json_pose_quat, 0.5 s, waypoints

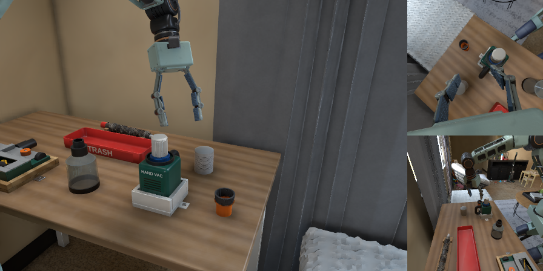R 546 -38 200, -13 -37 -92, -95 32 0, 85. Base. Camera 31 -532 448, 72 58 -39, 64 -77 3
{"arm": {"position": [0.546, -0.038, 0.200], "rotation": [0.163, 0.570, -0.797, 0.115], "gripper": 0.085}, "base": [0.000, 0.000, 0.000]}

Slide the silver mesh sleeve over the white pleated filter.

{"arm": {"position": [0.652, -0.032, 0.111], "rotation": [-0.002, 0.549, -0.836, -0.003]}}
